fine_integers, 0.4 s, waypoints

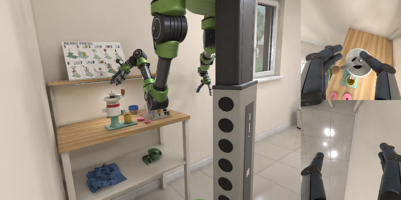R 424 -768 975, 16 14 -98, 99 -7 15, 126, tips 0 -75 146, 12 74 147, -12 74 147. L 536 210 1184, 7 74 -67, 100 -9 1, 40, tips 0 29 145, 12 -28 147, -12 -28 147. Base. Camera -379 835 1255, 69 -70 -18, -72 -69 -7
42433,-76833,97458,22661,21334,3365,12610,0,-7486,14558,1152,7364,14673,-1151,7364,14673,53562,20954,118401,-18184,-16613,-8129,3967,0,2905,14528,1151,-2782,14675,-1152,-2761,14690,0,0,0

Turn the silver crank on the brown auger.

42456,-76876,97448,22657,21332,3381,12610,0,-7483,14560,1151,7360,14675,-1152,7360,14675,50454,14414,119022,-16689,-18373,-6795,4205,0,3002,14504,1152,-2945,14688,-1151,-2795,14704,-6,-11,-2
